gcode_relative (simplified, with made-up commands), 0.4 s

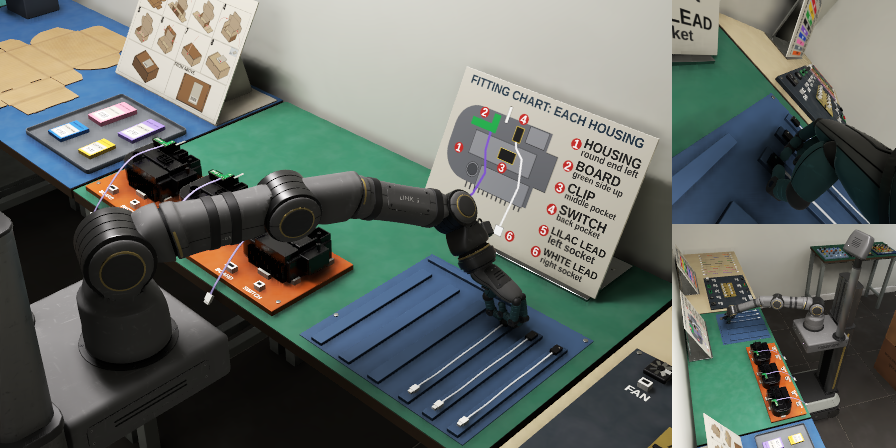R 600 -307 10, 0 -7 -100, 0 -100 7, 3, tips 15 27 90, 16 48 92, 5 36 57. Base. Camera -518 -1065 1079, 58 61 -55, 72 -69 -1

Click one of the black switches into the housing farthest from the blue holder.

G91 G1 X-3.5 Y1.2 Z28.8 A0.0 B0.0 C0.0 S0.5
M100 (thumb) 0.1 1.2 -0.8
M100 (index) 0.2 -1.0 -0.8
M100 (middle) 0.1 1.1 -3.3
